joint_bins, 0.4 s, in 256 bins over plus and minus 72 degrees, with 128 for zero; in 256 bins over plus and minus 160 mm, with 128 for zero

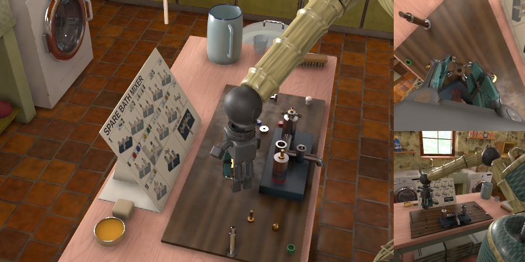R joints 136 1 42 86 -33 -62 23, 760 109 997, 1 0 -100, 43 -90 0, 47. Torso joints 516. Base. Camera 796 1008 1925, 6 -75 -65, -100 -7 0

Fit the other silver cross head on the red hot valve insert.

141 140 129 147 127 129 125 85 129 128 128 128
